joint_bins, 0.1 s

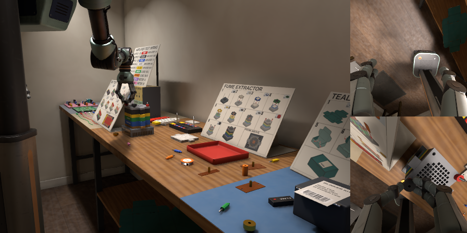R joints 33 -9 67 -7 -100 101, 583 -166 181, 0 0 -100, -13 -99 0, 17, tips 0 -18 145, 12 17 146, -12 16 147. L joints -5 24 123 27 -115 105, 367 309 221, 0 0 -100, 0 -100 0, 126, tips 0 75 145, 12 -74 147, -12 -74 147. Torso joints 891. Base. Camera -797 -615 350, 97 13 -18, 14 -99 0

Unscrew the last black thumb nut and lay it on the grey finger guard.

127 128 130 128 128 84 5 128 128 128 128 128 128 128 128 128 128 128 128 128 128 128 255 128 128 128 128 128 128 128 128 128 128 128 128 128
